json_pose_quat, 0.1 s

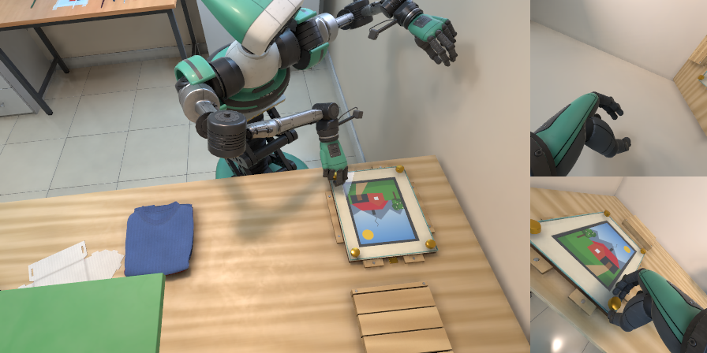R 485 29 38, -1 -1 -100, 94 -34 0, 29, tips 15 25 124, 24 69 125, 6 69 125, -10 40 66, -22 39 59. L 505 367 330, 72 24 -65, -68 42 -60, 43, tips 15 -18 125, 24 -76 125, 6 -76 125, -10 -41 66, -21 -39 60. Base. Camera 877 -461 922, -49 28 -82, 58 82 -6
{"right": {"position": [0.485, 0.029, 0.038], "rotation": [0.000, 0.819, 0.574, -0.005], "gripper": 0.029, "thumb": [0.015, 0.025, 0.124], "index": [0.024, 0.069, 0.125], "middle": [0.006, 0.069, 0.125], "ring": [-0.010, 0.040, 0.066], "little": [-0.022, 0.039, 0.059]}, "left": {"position": [0.505, 0.367, 0.330], "rotation": [0.400, -0.525, 0.742, -0.119], "gripper": 0.043, "thumb": [0.015, -0.018, 0.125], "index": [0.024, -0.076, 0.125], "middle": [0.006, -0.076, 0.125], "ring": [-0.010, -0.041, 0.066], "little": [-0.021, -0.039, 0.060]}, "base": [0.000, 0.000, 0.000]}

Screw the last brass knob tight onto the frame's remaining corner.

{"right": {"position": [0.485, 0.029, 0.037], "rotation": [0.001, 0.821, 0.571, -0.005], "gripper": 0.025, "thumb": [0.015, 0.029, 0.124], "index": [0.024, 0.065, 0.125], "middle": [0.006, 0.065, 0.125], "ring": [-0.010, 0.040, 0.065], "little": [-0.021, 0.039, 0.058]}, "left": {"position": [0.504, 0.366, 0.330], "thumb": [0.015, -0.017, 0.125]}}
